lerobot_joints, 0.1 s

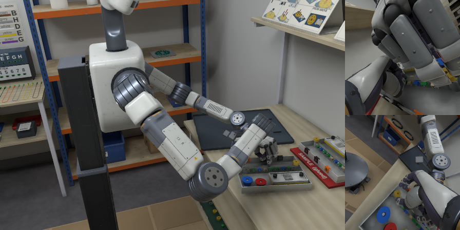R joints 33 40 -41 100 82 -80 -58, 465 -150 78, 0 -1 -100, -10 99 -1, 33, tips 15 23 124, 24 71 125, 6 71 126, -10 40 66, -21 39 59. L joints 49 8 -74 63 100 -19 -55, 581 -173 45, 19 -48 -86, -31 80 -52, 0, tips 21 -44 81, 18 -46 121, 6 -43 75, -10 -40 66, -22 -38 60. Torso joints 765. Base. Camera -8 -1138 814, 19 88 -44, 97 -23 -6
{"right_j1.pos": 33.5, "right_j2.pos": 40.0, "right_j3.pos": -40.9, "right_j4.pos": 99.6, "right_j5.pos": 82.1, "right_j6.pos": -80.0, "right_j7.pos": -58.2, "right_grip.pos": 34, "right_thumb_x.pos": 14.8, "right_thumb_y.pos": 23.1, "right_thumb_z.pos": 124.2, "right_index_x.pos": 23.5, "right_index_y.pos": 70.5, "right_index_z.pos": 125.3, "right_middle_x.pos": 6.5, "right_middle_y.pos": 70.8, "right_middle_z.pos": 125.8, "right_ring_x.pos": -9.9, "right_ring_y.pos": 40.2, "right_ring_z.pos": 66.3, "right_little_x.pos": -20.9, "right_little_y.pos": 39.0, "right_little_z.pos": 59.4, "left_j1.pos": 48.8, "left_j2.pos": 7.6, "left_j3.pos": -73.5, "left_j4.pos": 63.2, "left_j5.pos": 99.7, "left_j6.pos": -19.0, "left_j7.pos": -54.5, "left_grip.pos": 0, "left_thumb_x.pos": 21.2, "left_thumb_y.pos": -43.7, "left_thumb_z.pos": 81.0, "left_index_x.pos": 17.9, "left_index_y.pos": -45.6, "left_index_z.pos": 121.5, "left_middle_x.pos": 5.8, "left_middle_y.pos": -43.2, "left_middle_z.pos": 74.8, "left_ring_x.pos": -10.2, "left_ring_y.pos": -40.3, "left_ring_z.pos": 66.1, "left_little_x.pos": -22.4, "left_little_y.pos": -38.3, "left_little_z.pos": 59.8, "t1.pos": 765.2, "forward.pos": 0.0, "left.pos": 0.0, "turn_left.pos": 0.0}

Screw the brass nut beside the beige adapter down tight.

{"right_j1.pos": 32.4, "right_j2.pos": 39.3, "right_j3.pos": -41.4, "right_j4.pos": 97.2, "right_j5.pos": 81.7, "right_j6.pos": -78.8, "right_j7.pos": -60.4, "right_grip.pos": 34, "right_thumb_x.pos": 15.0, "right_thumb_y.pos": 23.3, "right_thumb_z.pos": 125.0, "right_index_x.pos": 23.5, "right_index_y.pos": 70.3, "right_index_z.pos": 125.0, "right_middle_x.pos": 6.7, "right_middle_y.pos": 70.7, "right_middle_z.pos": 125.0, "right_ring_x.pos": -9.8, "right_ring_y.pos": 40.5, "right_ring_z.pos": 65.9, "right_little_x.pos": -21.1, "right_little_y.pos": 39.4, "right_little_z.pos": 59.1, "left_j1.pos": 48.1, "left_j2.pos": 6.9, "left_j3.pos": -73.2, "left_j4.pos": 61.5, "left_j5.pos": 100.2, "left_j6.pos": -19.7, "left_j7.pos": -56.3, "left_grip.pos": 0, "left_thumb_x.pos": 21.7, "left_thumb_y.pos": -42.8, "left_thumb_z.pos": 81.4, "left_index_x.pos": 19.9, "left_index_y.pos": -35.6, "left_index_z.pos": 117.5, "left_middle_x.pos": 5.7, "left_middle_y.pos": -43.2, "left_middle_z.pos": 74.8, "left_ring_x.pos": -9.9, "left_ring_y.pos": -40.4, "left_ring_z.pos": 66.4, "left_little_x.pos": -22.1, "left_little_y.pos": -38.4, "left_little_z.pos": 60.4, "t1.pos": 764.5, "forward.pos": 0.0, "left.pos": 0.0, "turn_left.pos": 0.0}
